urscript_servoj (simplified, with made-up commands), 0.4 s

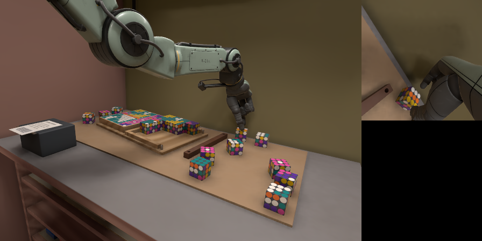R joints 32 40 52 1 -50 -32, 729 -412 70, -4 -34 -94, 99 -12 0, 29, tips 19 23 149, 20 89 150, 8 53 89, -13 48 79. Torso joints 714. Base. Camera -70 -377 296, 93 23 -28, 25 -97 4
servoj([0.5622, 0.6954, 0.9035, 0.0118, -0.8752, -0.5631])
rq_move(190)
set_thumb([0.019, 0.023, 0.149])
set_index([0.020, 0.089, 0.150])
set_middle([0.008, 0.053, 0.089])
set_ring([-0.013, 0.048, 0.079])
set_torso([0.714])
set_base([0.000, 0.000, 0.0000])

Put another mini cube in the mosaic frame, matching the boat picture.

servoj([0.5617, 0.7047, 0.8228, 0.0123, -0.8037, -0.5637])
rq_move(204)
set_thumb([0.019, 0.028, 0.149])
set_index([0.020, 0.084, 0.150])
set_ring([-0.013, 0.049, 0.079])
set_base([0.000, 0.000, 0.0002])
